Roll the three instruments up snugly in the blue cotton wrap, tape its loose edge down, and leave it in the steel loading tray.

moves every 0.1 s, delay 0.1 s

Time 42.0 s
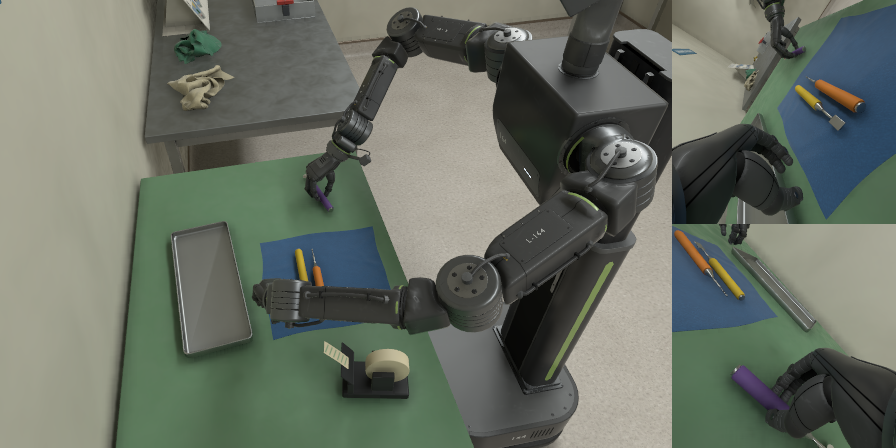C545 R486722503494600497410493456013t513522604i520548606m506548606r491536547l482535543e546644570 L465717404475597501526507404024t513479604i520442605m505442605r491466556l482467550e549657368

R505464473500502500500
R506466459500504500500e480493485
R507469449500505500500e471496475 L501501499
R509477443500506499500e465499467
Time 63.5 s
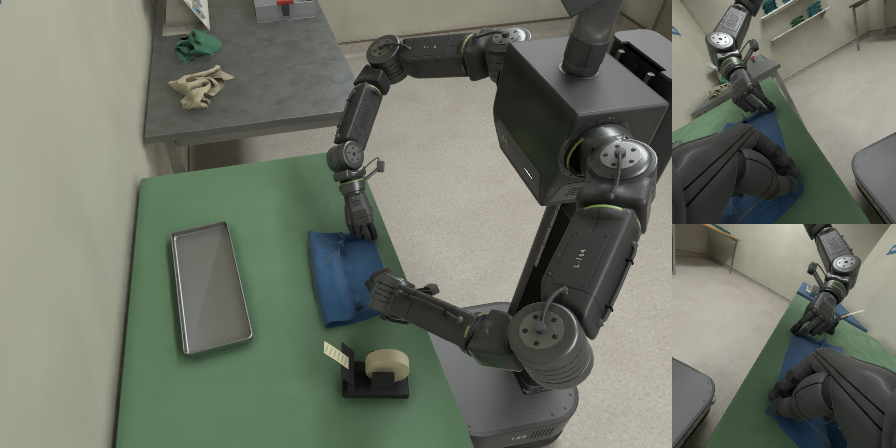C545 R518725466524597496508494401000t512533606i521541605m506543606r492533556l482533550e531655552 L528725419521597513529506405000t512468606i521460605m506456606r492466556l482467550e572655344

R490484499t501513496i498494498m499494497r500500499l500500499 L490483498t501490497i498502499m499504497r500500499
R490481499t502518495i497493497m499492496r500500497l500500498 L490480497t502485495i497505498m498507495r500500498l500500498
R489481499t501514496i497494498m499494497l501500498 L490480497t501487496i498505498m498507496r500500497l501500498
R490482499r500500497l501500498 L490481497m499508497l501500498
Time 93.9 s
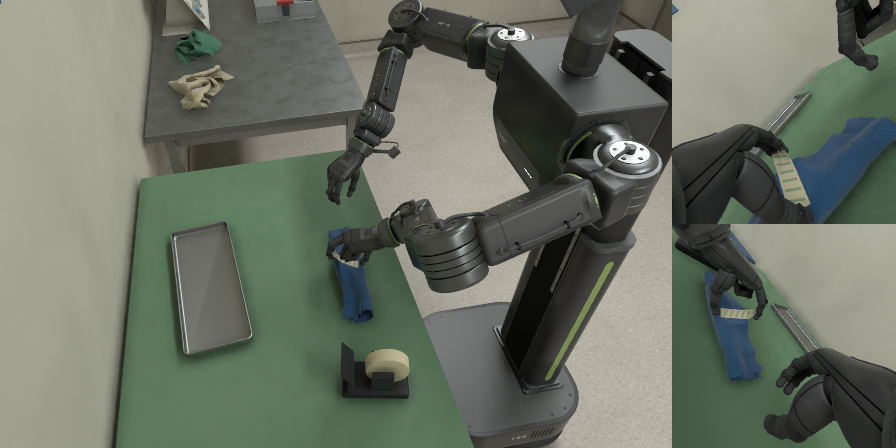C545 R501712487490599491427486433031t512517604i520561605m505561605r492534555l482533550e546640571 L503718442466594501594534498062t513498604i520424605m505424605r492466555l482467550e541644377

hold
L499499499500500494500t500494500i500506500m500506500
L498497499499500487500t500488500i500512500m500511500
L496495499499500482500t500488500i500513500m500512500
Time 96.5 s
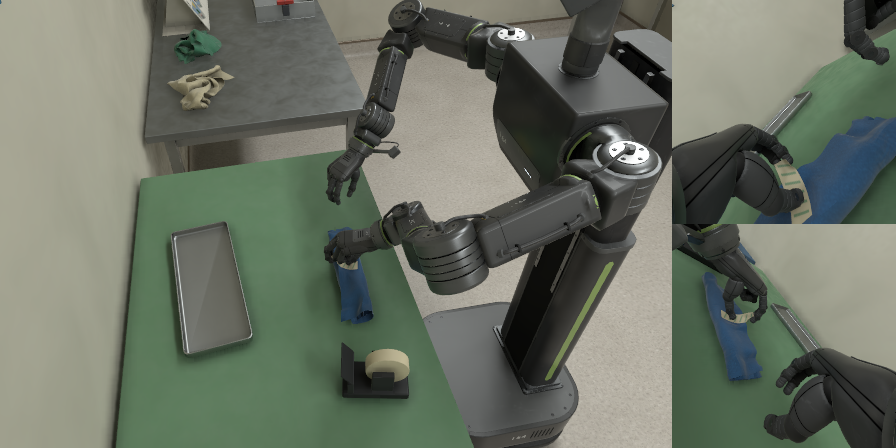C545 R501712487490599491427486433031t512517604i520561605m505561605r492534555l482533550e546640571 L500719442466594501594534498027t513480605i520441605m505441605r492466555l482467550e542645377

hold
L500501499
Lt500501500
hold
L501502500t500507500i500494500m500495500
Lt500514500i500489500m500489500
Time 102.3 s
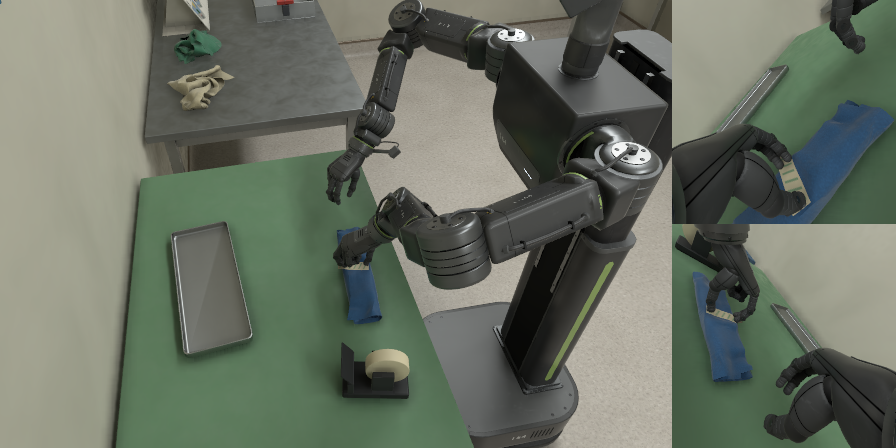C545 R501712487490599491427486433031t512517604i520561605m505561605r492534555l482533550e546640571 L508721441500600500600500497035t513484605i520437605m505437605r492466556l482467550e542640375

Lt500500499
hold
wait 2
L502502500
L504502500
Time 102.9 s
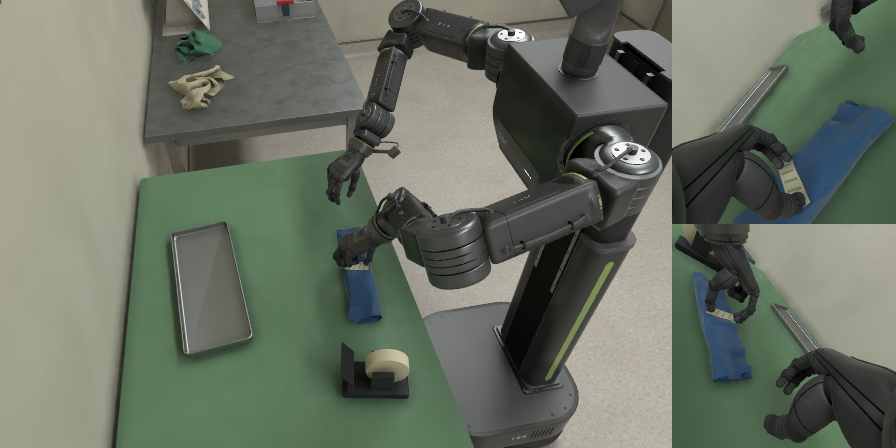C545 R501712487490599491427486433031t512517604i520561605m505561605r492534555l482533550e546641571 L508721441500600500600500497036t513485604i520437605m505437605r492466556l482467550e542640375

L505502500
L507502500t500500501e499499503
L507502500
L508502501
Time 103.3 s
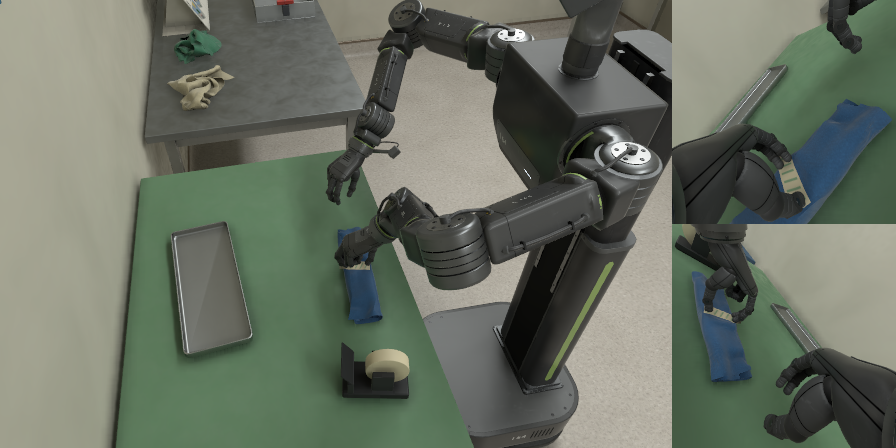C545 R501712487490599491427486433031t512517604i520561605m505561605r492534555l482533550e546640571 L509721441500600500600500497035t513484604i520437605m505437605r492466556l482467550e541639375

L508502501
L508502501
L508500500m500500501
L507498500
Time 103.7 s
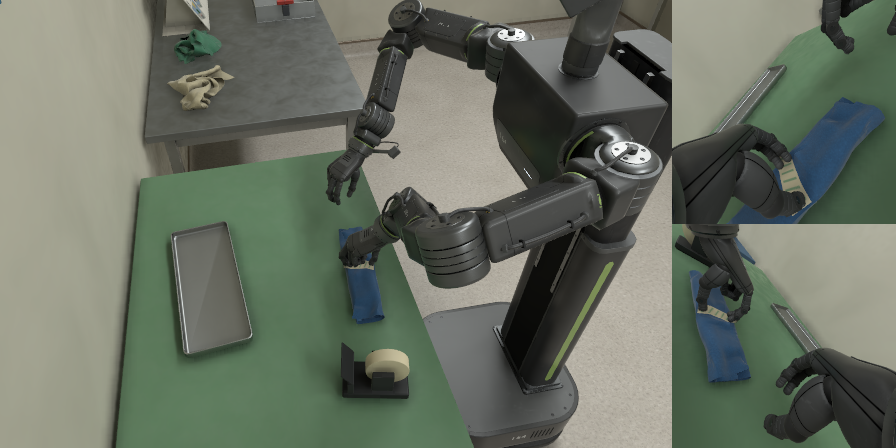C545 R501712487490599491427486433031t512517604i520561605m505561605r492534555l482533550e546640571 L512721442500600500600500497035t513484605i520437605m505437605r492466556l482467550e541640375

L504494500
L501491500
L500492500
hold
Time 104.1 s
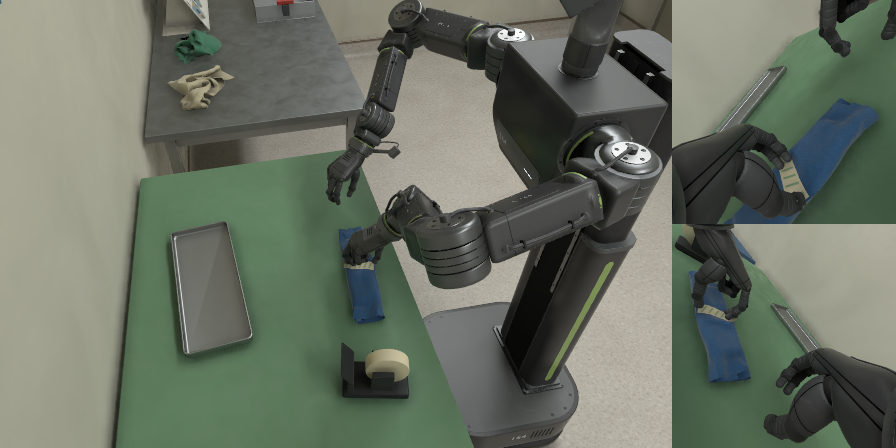C545 R501712487490599491427486433031t512517604i520561605m505561605r492534555l482533550e546640571 L513719442500600500600500497035t512484605i520437605m505437606r492466556l482467550e542638375

hold
hold
L497500499500500499500
L493500498500500498500
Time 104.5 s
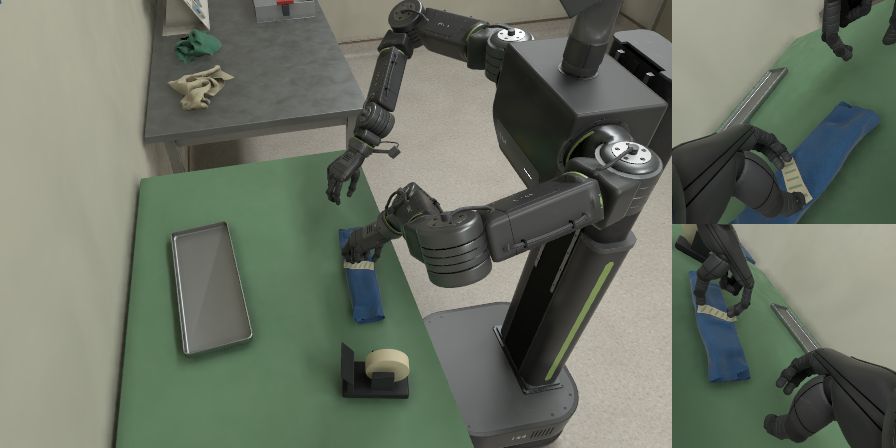C545 R501712487490599491427486433031t512517604i520561605m505561605r492534555l482533550e546640571 L512718442500600500600500497035t512484605i520437605m505437606r492466556l482467550e542638375

L490500498500500498500
L490502498500500498500
L493505499
L497508499500500499500
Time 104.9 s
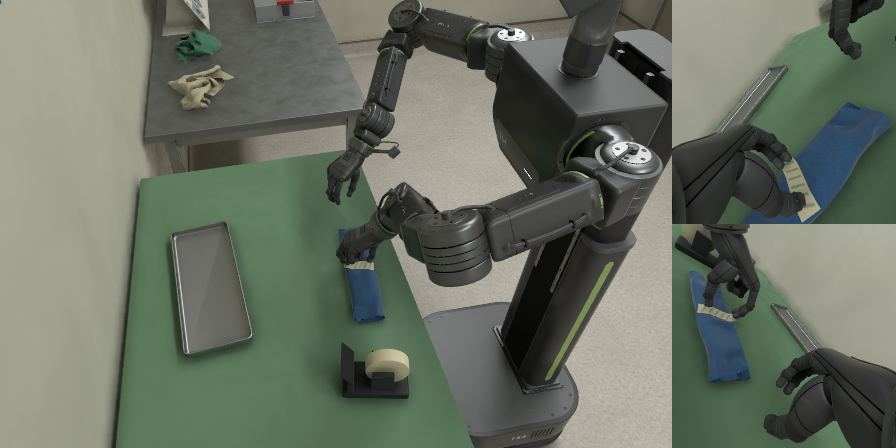C545 R501712487490599491427486433031t512517604i520561605m505561605r492534555l482533550e546640571 L509719441503600500600497497035t512484605i520437605m505437606r492466556l482467550e542638375

L500509499
L501508499e499502503
L501505500
L501503500
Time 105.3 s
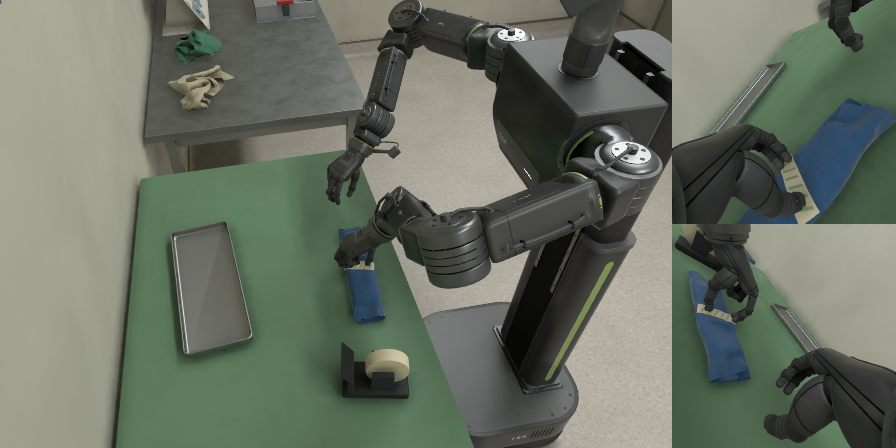C545 R501712487490599491427486433031t512517604i520561605m505561605r492534555l482533550e546640571 L509721441503600500600497497035t512485605i520437605m505437606r492466556l482467550e541638375

hold
hold
hold
R503502490501506498500t501499500i500501500m500502500 L501492499t501501499i500499500m500499499
R506504481502513496500 L501483496
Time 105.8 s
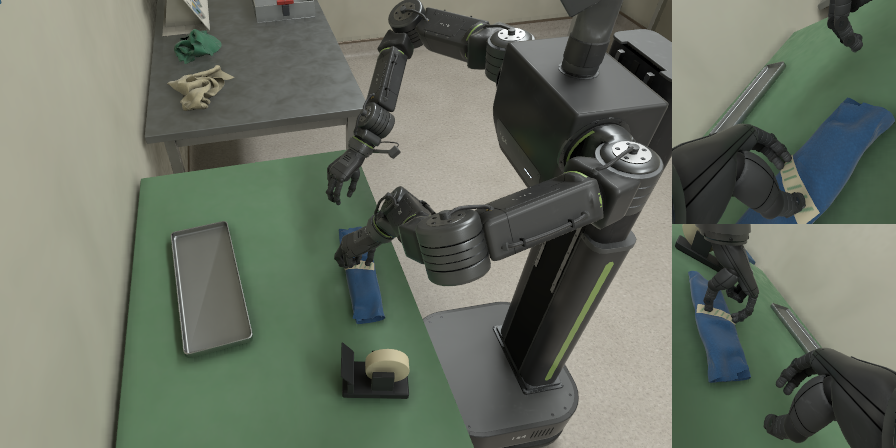C545 R501712487490599491427486433031t512517604i520561605m505561605r492534555l482533550e545641570 L509721441503600500600497497036t512485605i520437605m505437606r492466556l482467550e541638375

R508504472503518495500m500501500e472510475 L504476483500500501500t501501500m500499500
R509504471503519495500t500499500 L507476468500501501500
R509503471503519496500 L511484452500502502500e525481456
R509504471503519496500 L512494443500502502500e532486451
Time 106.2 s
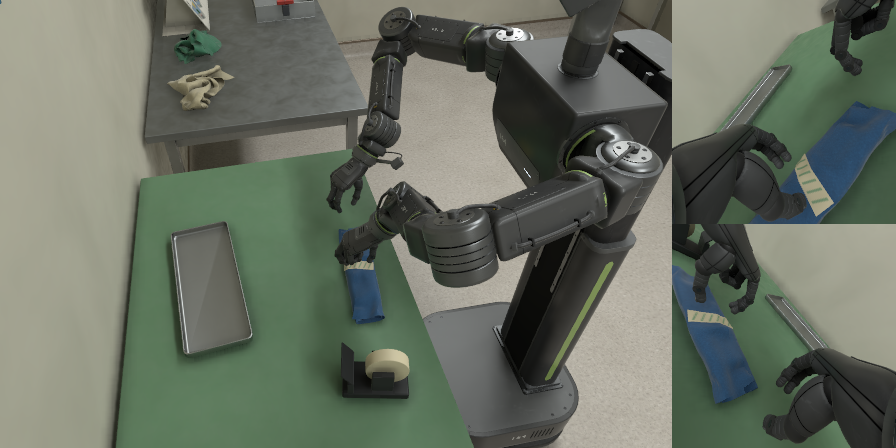C545 R504714479494600495414493449033t513516604i520562605m505563605r492534555l482533550e536645561 L510713434502600500600498497038t513486604i520436605m505436605r492466556l482467550e546632366

R509506471503519496500 L512507440500502502500t499500500e539502448
R508509473503517495500 L512516444500502501500
R506508481502512497500 L509516461500502501500e535521464
R504505490
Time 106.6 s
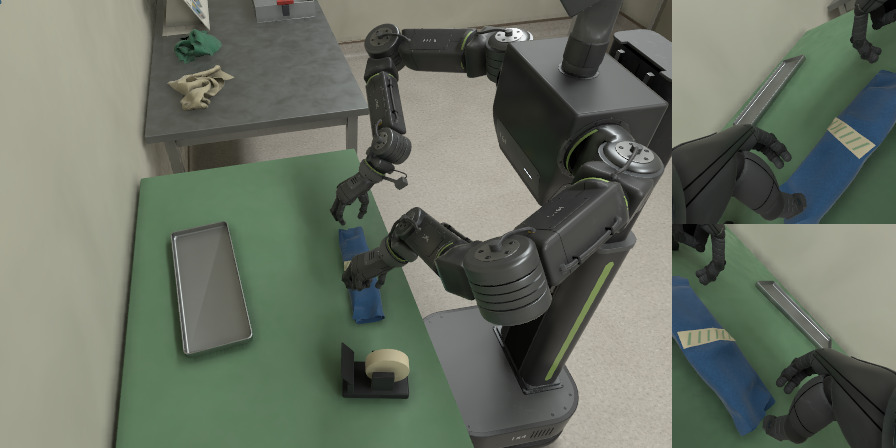C545 R507716469499600500405499469033t513516604i520562605m505563605r492534555l482533550e528650548 L514715415500600500600500494038t512486604i520436605m505436605r492466556l482467550e559634350

R502502498500502500500
hold
hold
hold
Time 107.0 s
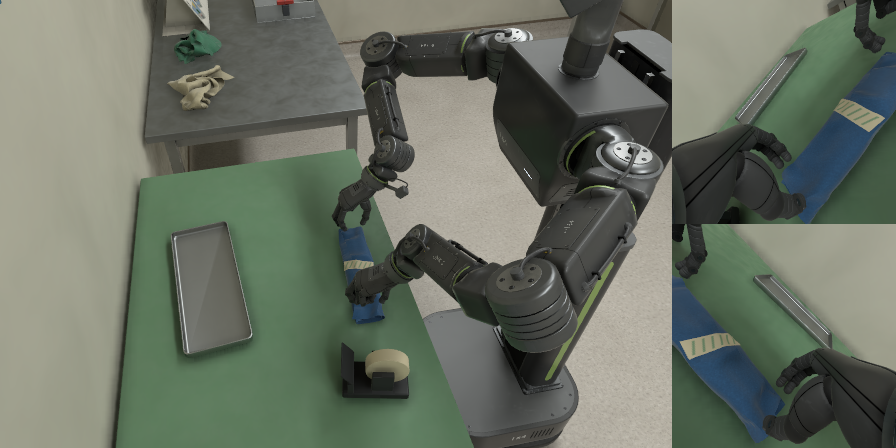C545 R507716468500600500404500472033t513516604i520562605m505563605r492534555l482533550e527651547 L515717412500600500600500493038t512486604i520436605m505436605r492466556l482467550e561636348

hold
R499513500500497500500t500498500i500503500m500502500 L500513498500497500500t500501500i500498500m500498500
R497524501500494500500 L499524495500494500500
R498529501 L499529495m500499500
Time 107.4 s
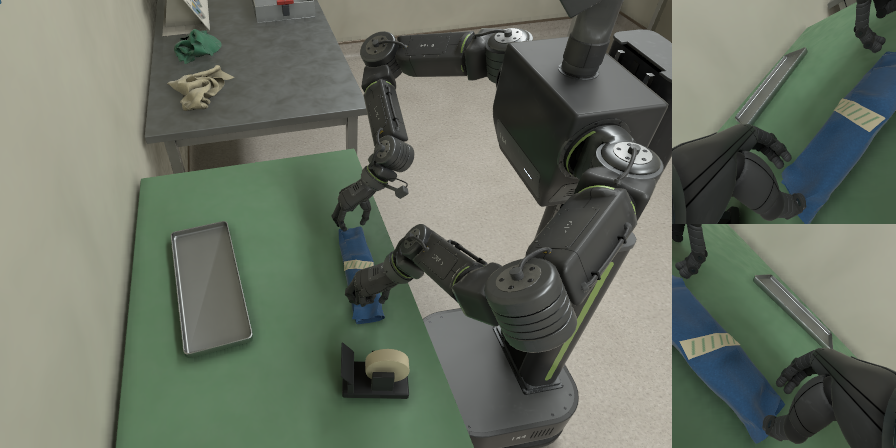C545 R507718467500600500404500470035t513515604i520564605m505563605r492534555l482533550e528652547 L514719412500600500600500495039t512486604i520435605m505435605r492466556l482467550e561639349

R499523501e501508497 L500524497
R501514500 L501514500
hold
hold
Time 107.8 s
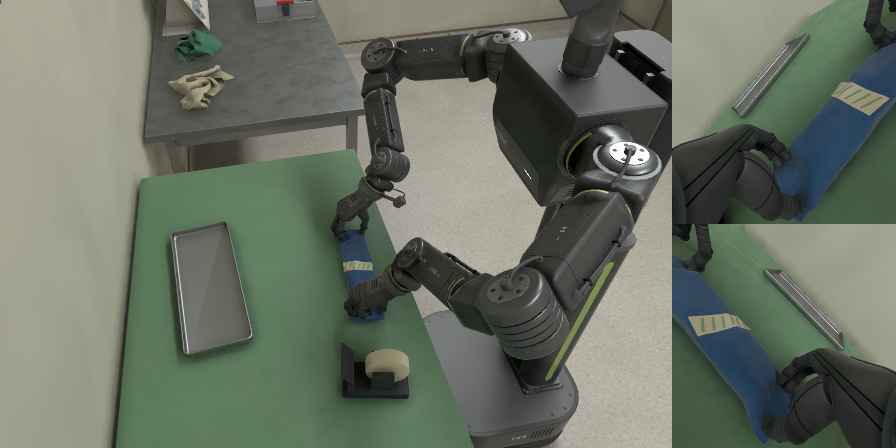C545 R506726468500600500406500467037t513514604i520565605m505564605r492534555l482533550e528654546 L514726411500600500600500499040t512487604i520434605m505434605r492466556l482467550e561643349

Lt501501500
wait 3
Rt500505500i500496500m500495500 Lt501495500i500505500m500505500
hold
Ri500496500m500495500
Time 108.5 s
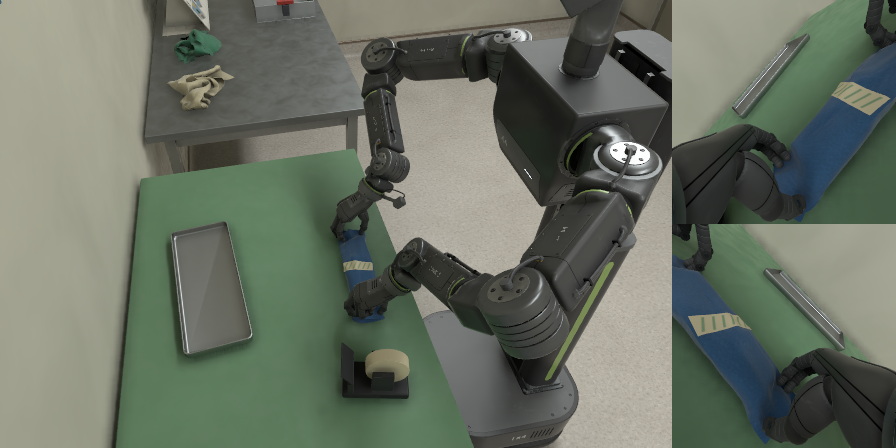C545 R506726468500600500406500467032t512517604i520562605m505561605r492534555l482533550e528654546 L514726411499600500600501499035t512485604i520437605m506438605r492466556l482467550e561643350

Rt500504500i500496500m500495500 Lt500496500i500504500m500504500
Rt500504500i500496500m500495500 Lt500496500i500504500m500504500
Ri500496500m500495500 Li500504500m500504500
Rt500504500i500496500m500495500 Lt500496500i500504500m500504500
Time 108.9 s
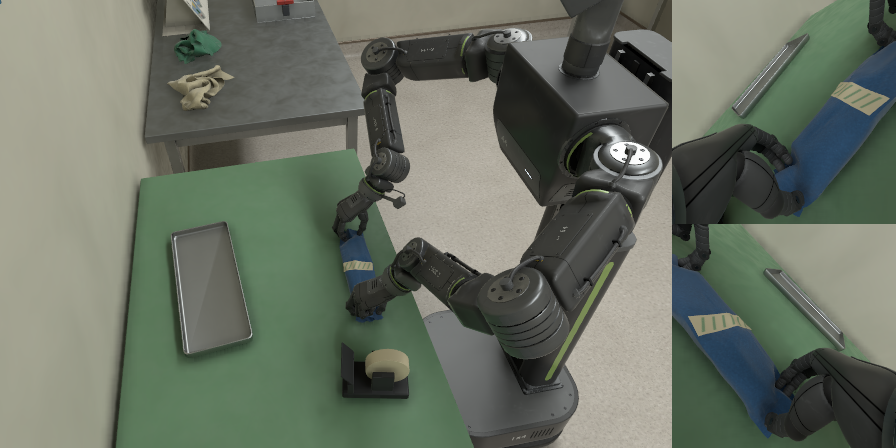C545 R506726468500600500406500467023t512520604i520558605m505555605r492534555l482533550e528654546 L514726411500600500600500499028t512482604i520441605m506442605r492466556l482467550e561643350

Rt500504500i500496500m500495500 Lt501496500i500504500m500504500
Rt500504500i500496500m500495500 Lt501496500i500504500m500504500
Rt500504500i500496500m500495500 Lt501496500i500504500m500504500
Rt500504500i500496500m500495500 Lt500496500i500504500m500504500
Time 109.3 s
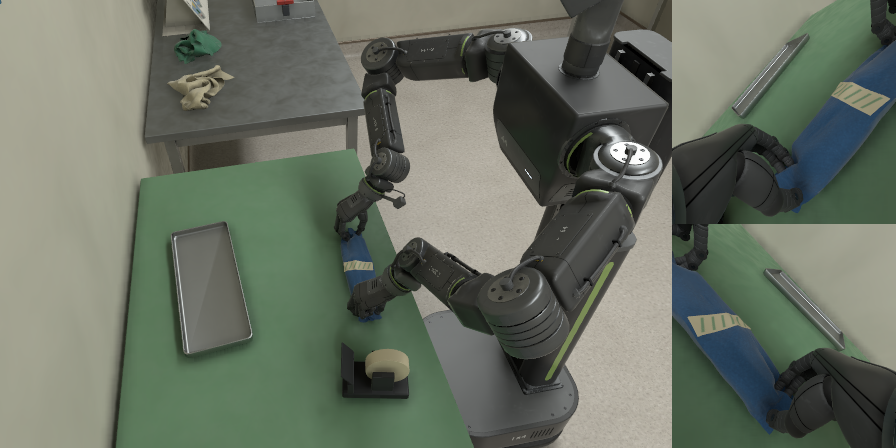C545 R506725468500600500406500467015t512524604i520553605m505549605r492534555l482533550e528654546 L514726411500600500600500499021t512479604i520445605m506447605r492466556l482467550e561643350

Rt501505500i500496500m500495500 Lt500495500i500504500m500504500
Ri500495500m500494500 Lt500495500i500505500m500504500
Rt500505500i500495500m500494500 Lt500495500i500505500m500504500
Rt500506500i500495500m500494499 Lt501494500i500505500m500504500
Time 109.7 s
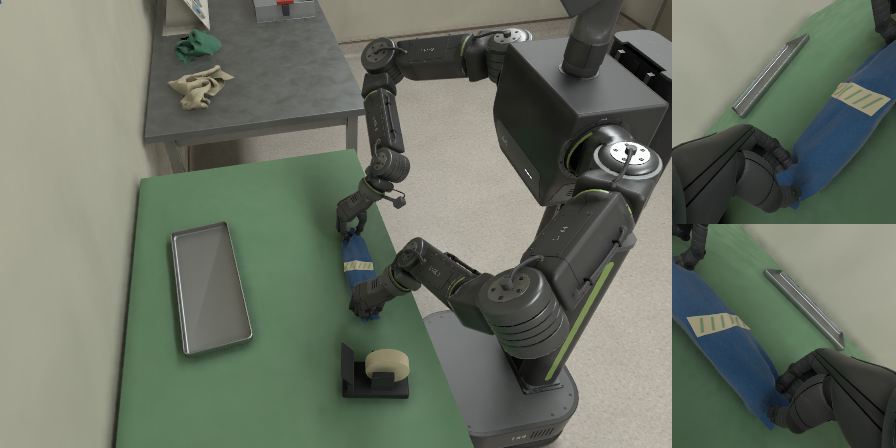C545 R506725468500600500406500467006t513527605i520548606m505544606r492534555l482533550e528654546 L514725411500600500600500499013t512476605i520450606m506451605r492466556l482467550e561643350

Rt500506500i500494500m500494499 Lt501494500i500506500m500505500
Ri500494500 Lt501494500i500506500m499505500
Rt500503499i500493499m499497499 Lt500493499i500507499m499505500
Rt500508498i499496499m499495498 Lt500497499i499507498m500506499
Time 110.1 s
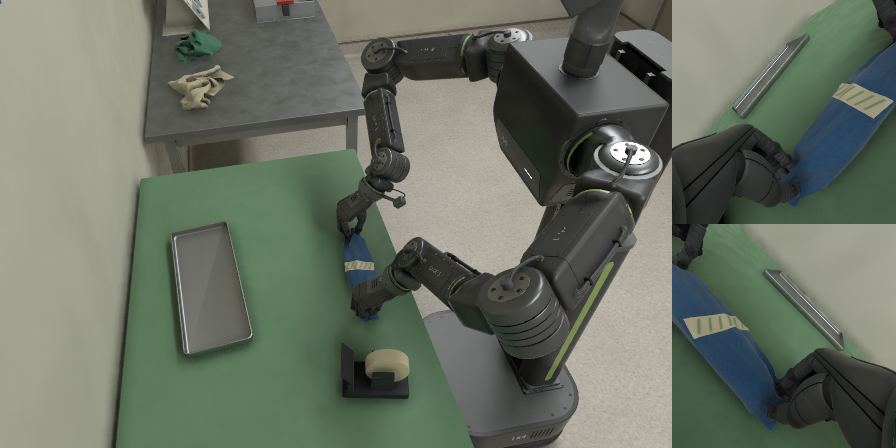C545 R506725468500600500406500467003t513527606i521544606m506542607r492534555l482533550e528654546 L514725411500600500600500499006t512473605i521455606m505455606r492466556l482467550e561642350

Rt501514496i498494498m499492496r500500499l500500499 Li499507498m500506499
Rt501520494i497492497m499490495r500500497l500500498 Lt501491498i499503499m500503498
Rt502522493i497491496m498489494l501500498 Lt501485496i498505498m499504497r500500498l501500498
Ri497491496l501500498 Lt502479494i497507497m499507496
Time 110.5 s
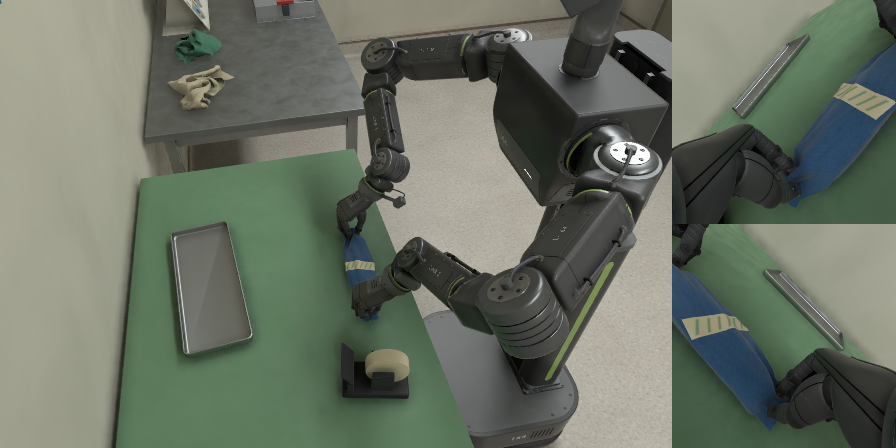C545 R506725468500600500406500467001t513528606i520543606m507542607r492534553l482533548e528654546 L514725411500600500600500499004t512473605i521458606m506456606r492466555l482467550e561643350

Rr500500498l501501498 Lt502480493r500500497l501500498
Rr500500498 Ll500500498
Rr500500498l500500498 Lr500500498l500500498
Rr500500498l500500498 Lr500500498l500500498
Rr500500498 Lr500500498l500500498
Rr500501498l500500498 Lr500500498
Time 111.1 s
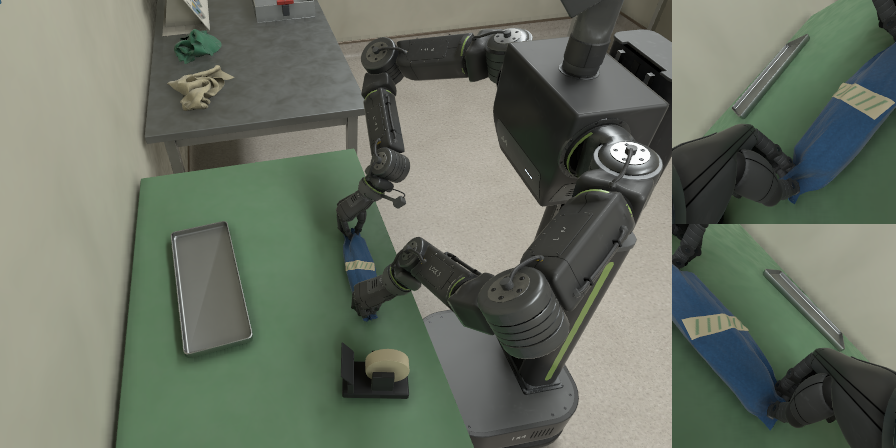C545 R506725468500600500406500467001t513528606i520543606m507542607r492534549l482533544e528654546 L514725411499600500600501499002t512471605i520457606m506456606r492466550l482467545e561643350

Rr500501498l500501499 Lr500500498l500499498
Rl500501499 Lr500500498
Rr500501499 Lr500499498
Rl500501499 Ll500499499
hold
Lr500499499
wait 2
Lr499499499
R501500500 L501500499
R501494500 L501494499
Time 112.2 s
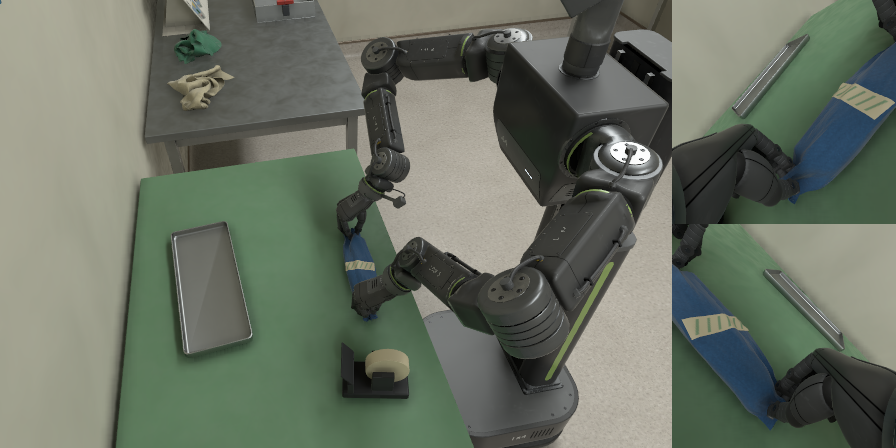C545 R506725468500600500406500467001t513528606i520543606m507542607r492536547l482535543e528654546 L514725411499600500600501499002t512471605i520457606m506456606r491464547l482465543e561642349

R501487500 L501488499
R501482501 L501483500m498508496e500487499
R501481501 L502481500
R501481501 L501481501
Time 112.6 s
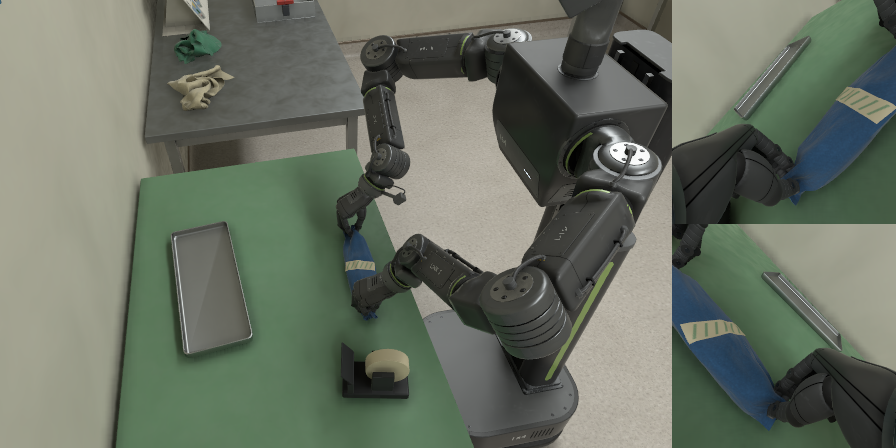C545 R506721468500600500406500467001t513528606i520543606m507542607r492536547l482535543e528651548 L514721410500600500600500498002t512471605i520457606m506456606r491464547l482465543e561639349

R501485500 L501485500
hold
L501497500
hold
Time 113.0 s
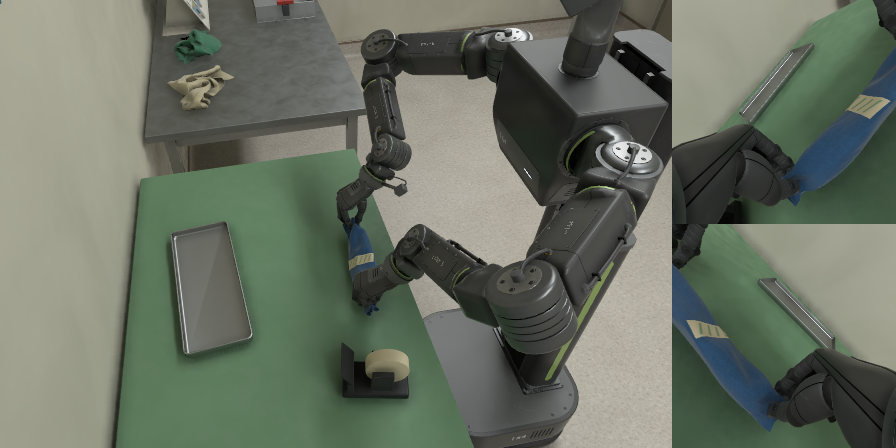C545 R506716468500600500406500467001t513528606i520543606m507542607r492536547l482535543e528649548 L514716411500600500600500499002t512471605i520457606m505457606r491464547l482465543e562636348

hold
hold
R489489500 L490488500
R476478500500499500500 L478477500500499500500
R464470499e495476500 L468469499e493476507
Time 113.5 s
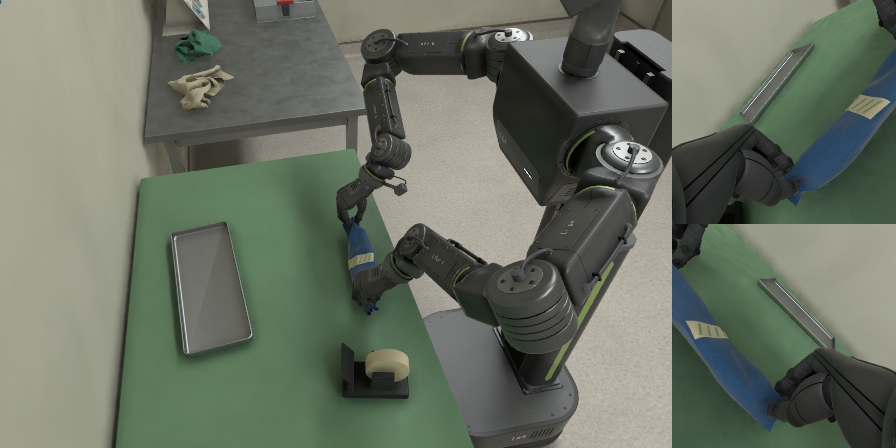C545 R504714467500600500406500467001t513528606i520543606m507542607r492536547l482535543e527647548 L512714411500600500600500498002t512471605i520457606m505457606r491464547l482465543e561634348

R460471499500498500500e494476498 L464470500500498500500e489477510
R454477499500497500500e494480495 L461476499500497500500e487481514
R450483499500496500500e494485492 L457483500500496501500e484488518
R445491498500496500500e492492487 L455491500500496501500
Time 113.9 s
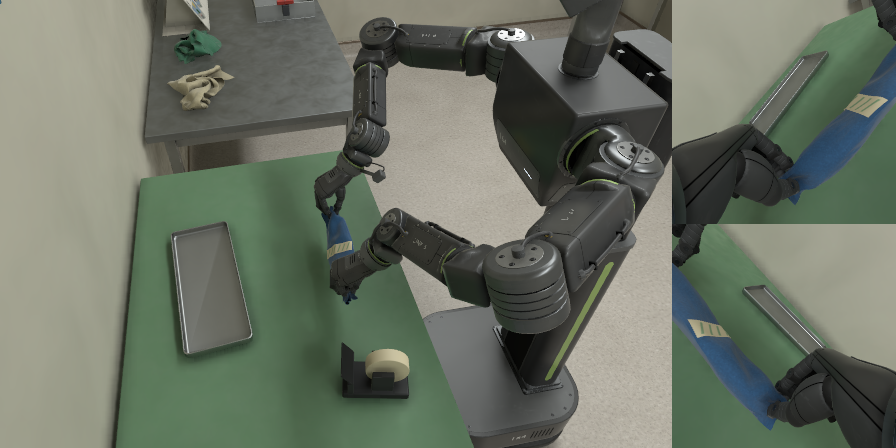C545 R490705467501600500407501464001t513528606i520543606m507542607r492536547l482535543e525640547 L499705410500600500600500501002t512471605i520457606m505457606r491464547l482465543e557627352

R443496498500495501500e491494484 L453496500500495501500
R441499498500495501500e490497480 L453499499500495500500
R441500498499495501500e489499476 L453500500500495500500
R442500497499495501500e487501470 L453500500500495501500
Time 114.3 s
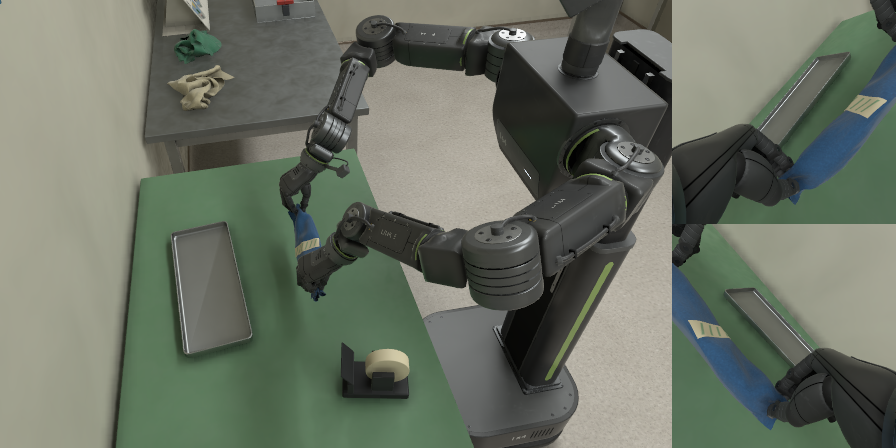C545 R469703466501600501409501459001t513528606i520543606m507542607r492536547l482535543e522638540 L483703410500600500600500507002t512471605i520457606m505457606r491464547l482465543e550627360

R443501497500496501500 L454501500500495501500
R447502498500497501500 L455503500
R450504498500498501500 L456504499499498501500
R454507499 L458506499
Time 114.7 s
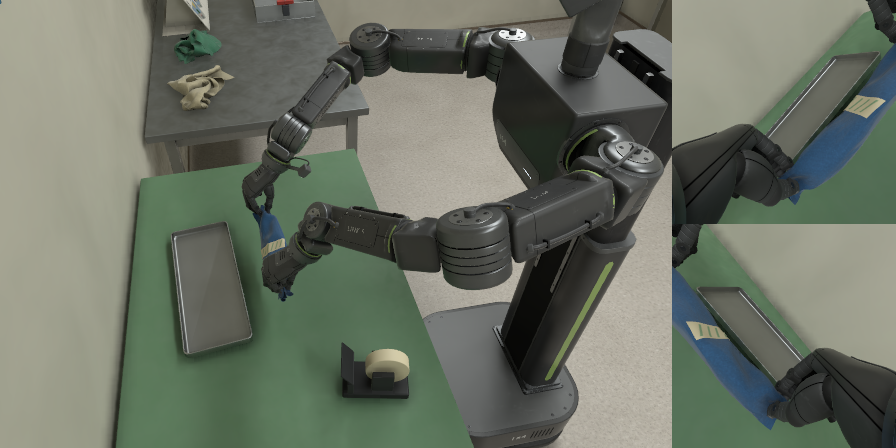C545 R450703465501600500411501455001t514528606i520543606m507542607r492536547l482535543e518640528 L466703410501600500599499512002t512471605i520457606m505456606r491464547l482465543e544630370

R459507499 L461506499
R473506500 L474506499
L487504499
R498502500 L498502499500500501500
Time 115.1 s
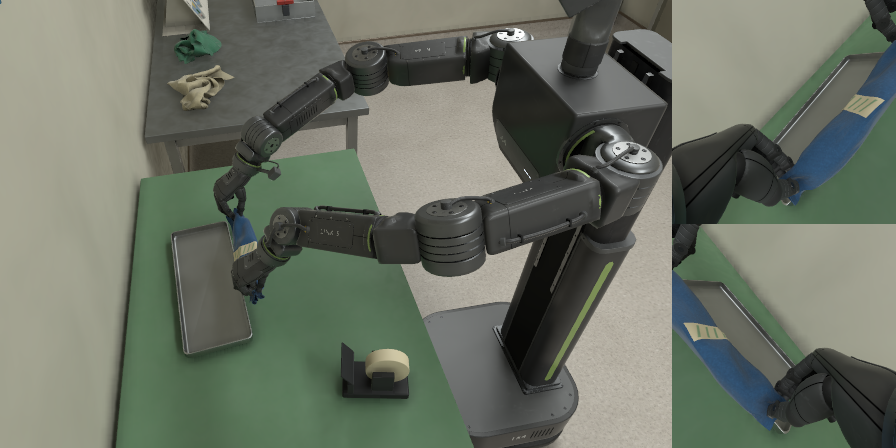C545 R436705464501600500411501454001t514528606i520543606m507542607r492536547l482535543e516644517 L454705410500600500599500512002t512471605i520457606m505456606r491464547l482465543e540635379

hold
R502501500500500501500
hold
hold
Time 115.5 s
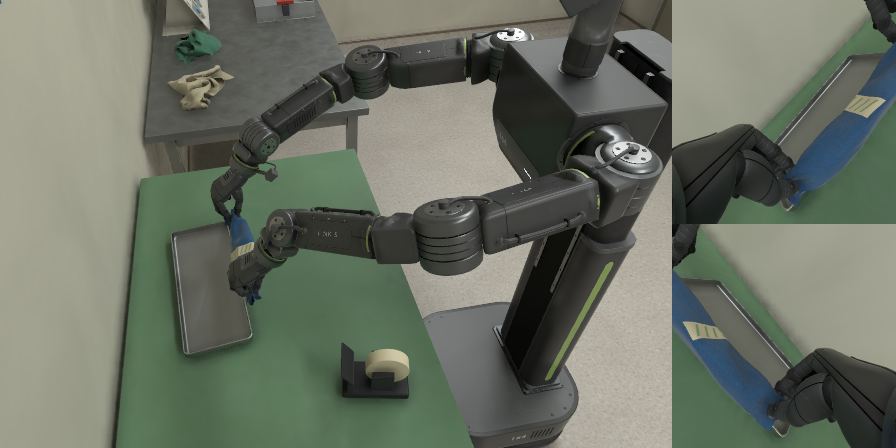C545 R436705464500600500411500454001t514528606i520543606m507542607r492536547l482535543e516644517 L453705409500600500599500512002t512471605i520457606m505456606r491464547l482465543e540636379

hold
hold
L501500500 B507500500
B519501500
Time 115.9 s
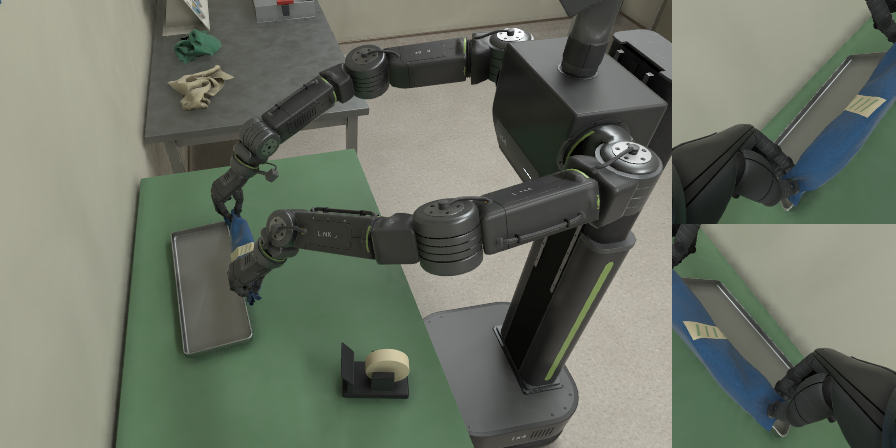C545 R436705464500600500411500454001t514528606i520543606m507542607r492536547l482535543e516644517 L453705409499600500599501512002t512471605i520457606m505456606r491464547l482465543e539636378

B531501500
B537502500
B538502500
B532502499
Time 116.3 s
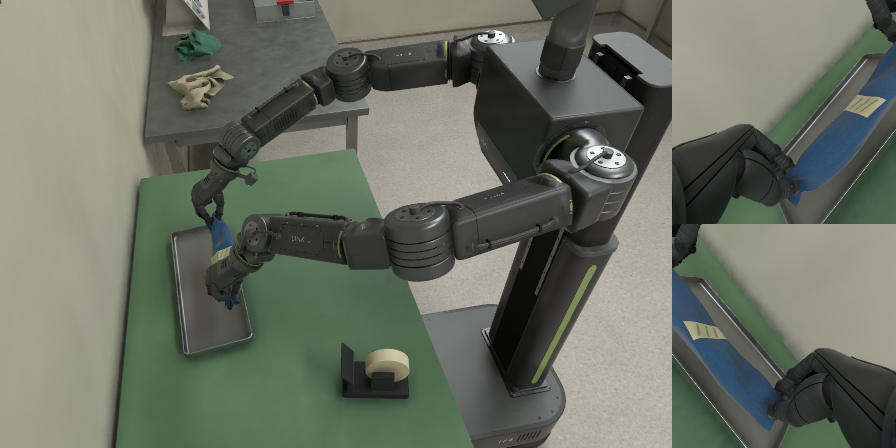C545 R421706461500600500411500454001t514528606i520543606m507542607r492536547l482535543e502645514 L439706406500600500599500512002t512471605i520457606m505457606r491464547l482465543e525636375

B521501499
hold
hold
hold
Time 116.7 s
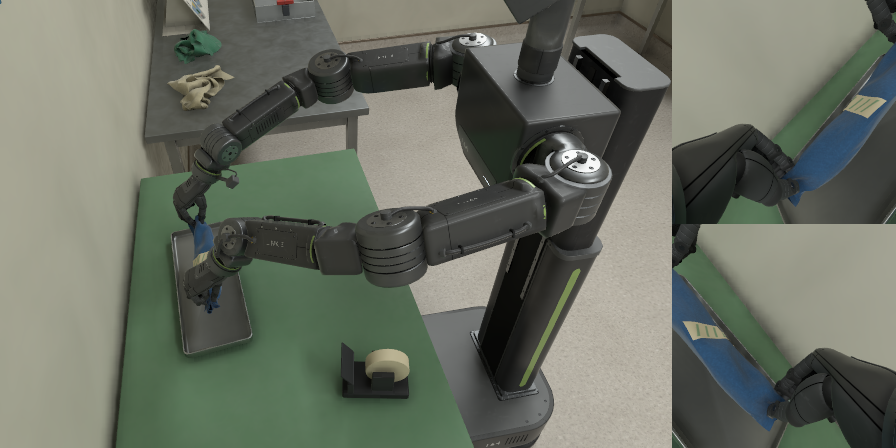C545 R417705460500600500411500454001t514528606i520543606m507542607r492536547l482535543e497644513 L434705405500600500599500512002t512471605i520457606m505456606r491464547l482465543e520636374

hold
hold
hold
hold
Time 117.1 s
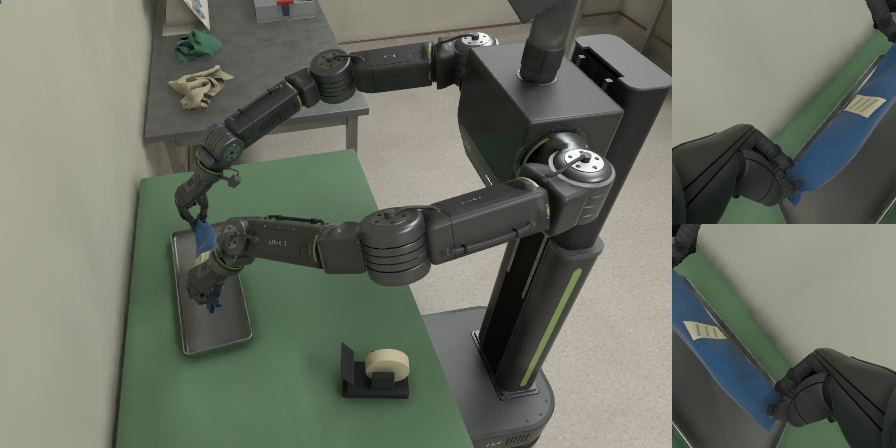C545 R417706460500600500411500454001t514528606i520543606m507542607r492536547l482535543e497644513 L434706405500600500599500512002t512471605i520457606m505456606r491464547l482465543e520636374

hold
hold
hold
hold
hold
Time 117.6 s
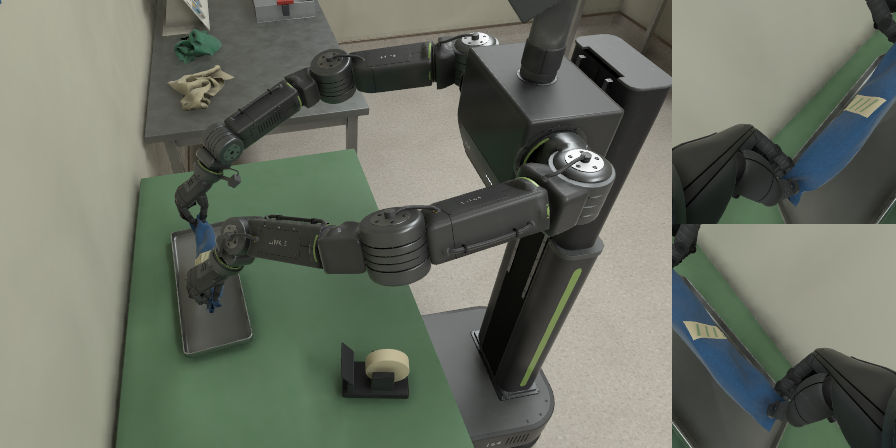C545 R417705460500600500411500454001t514528606i520543606m507542607r492536547l482535543e497644513 L434705405500600500599500512002t512471605i520457606m505456606r491464547l482465543e520636374

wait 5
R498512498 L498512498
R495524497 L495524497
R494532496 L494532497
R496530498 L496531498
